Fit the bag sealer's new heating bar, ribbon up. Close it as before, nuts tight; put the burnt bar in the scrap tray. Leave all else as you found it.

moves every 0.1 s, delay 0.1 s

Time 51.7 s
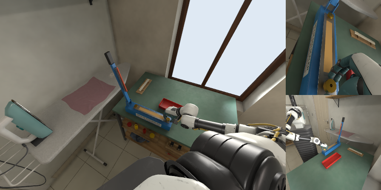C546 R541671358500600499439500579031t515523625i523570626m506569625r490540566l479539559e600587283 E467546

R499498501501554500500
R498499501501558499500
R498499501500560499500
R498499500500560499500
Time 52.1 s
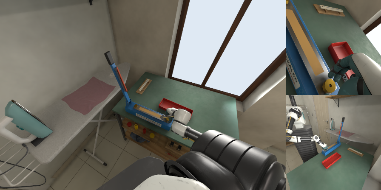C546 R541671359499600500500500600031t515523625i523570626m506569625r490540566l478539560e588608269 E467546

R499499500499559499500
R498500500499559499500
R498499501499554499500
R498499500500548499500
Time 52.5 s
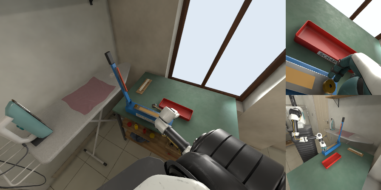C546 R542671359499600500570500571031t515523625i523570626m506569625r490540566l478539560e562626269 E467546

R499499500500531499500
hold
R500499500499503500500
hold
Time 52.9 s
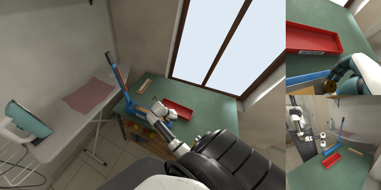C546 R542671358500600501595500533031t515523625i523570626m506569625r490540566l478539560e550629276 E467546

hold
Rt500507500i500494500m500495500
hold
Rt500507500i500494500m500495500
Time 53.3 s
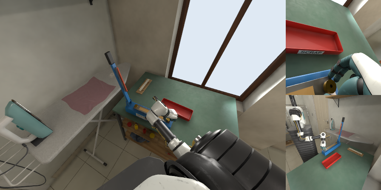C546 R542671359500600500595500532029t515524625i523569626m506569625r490540566l478539560e549629276 E467546

Rt500501499i500493499m500495500
Rt500504498i500497499m500499499
Rt501511497i499495498m500496498r500501498l501500499
Rt502519495i499494498m500494497r500500497l501501497
Rt502521494i499492497m500493497
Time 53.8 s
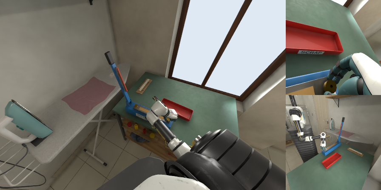C546 R542671359500600500595500532020t515528624i524563625m506564625r490540565l479539559e549629276 E467546

R499498499500497500500r500500497
R500498500500489500500t501518494m500492497r500500497l501500498
R500498500500478500500l501500498
R500498500501464500500r500500497l500500498
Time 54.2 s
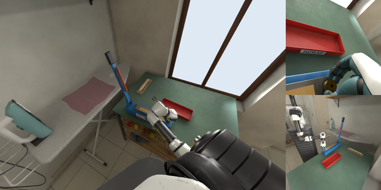C546 R542671358500600500591501540019t515529624i524563625m506564625r490540562l479540556e551629275 E467546

R500498500501454500500l500500498
R500498500501448500500
R500498500500447500500r500501497l500501498
R500498500500447500500
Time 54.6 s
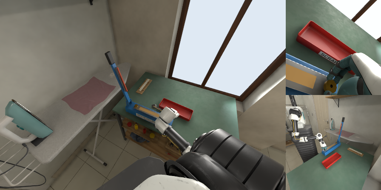C546 R542671359500600500554500584019t516529624i524562625m506564625r490540559l479540554e565625268 E467546

R500498500500447500500
R499498500500448500500i498493498r500501499l500501498
R499498500500448500500
R499498500500449501500
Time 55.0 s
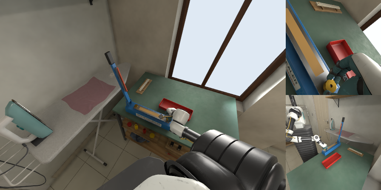C546 R541671359500600500488501599019t517529624i524563625m506564625r490541557l478541551e589607270 E467546

R499498500500452501500t499518495i499492498r500501499
R499498500500458501500
R500498500500464500500
R500499500500469500500
